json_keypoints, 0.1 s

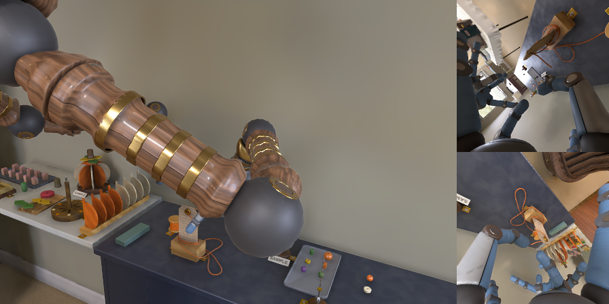R 579 -299 228, 11 48 -87, -8 88 47, 26, tips 0 -23 163, 146 0 157, 0 23 163, -144 0 160. L 670 -151 238, -19 -76 -63, -5 64 -76, 30, tips 0 25 163, 146 0 157, 0 -25 162, -146 0 157. Base. Camera -229 -818 746, 80 49 -35, 53 -85 3
{"right": {"points": [565.4, -356.5, 332.4, 580.8, -319.6, 216.9, 577.2, -278.9, 238.8], "thumb": [0.0, -23.2, 162.9], "index": [145.5, 0.0, 157.4], "middle": [0.0, 22.7, 162.9], "ring": [-143.9, -0.1, 159.5]}, "left": {"points": [692.7, -59.7, 313.4, 669.1, -134.5, 219.1, 671.7, -166.9, 257.6], "thumb": [0.0, 25.0, 162.7], "index": [146.1, 0.0, 157.3], "middle": [0.3, -25.1, 162.2], "ring": [-146.0, 0.0, 157.5]}, "base": [0.0, 0.0, 0.000]}

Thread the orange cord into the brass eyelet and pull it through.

{"right": {"points": [591.8, -342.3, 302.0, 603.8, -320.0, 181.7, 597.9, -270.3, 202.5], "thumb": [0.0, -26.9, 162.9], "index": [145.8, 0.0, 157.2], "middle": [0.0, 27.0, 163.1], "ring": [-147.4, -0.1, 156.1]}, "left": {"points": [687.5, -31.4, 321.3, 663.7, -106.3, 227.1, 666.4, -138.7, 265.6], "thumb": [0.0, 24.9, 162.7], "middle": [0.3, -24.9, 162.3], "ring": [-146.4, 0.0, 157.5]}, "base": [0.0, -0.1, 0.000]}
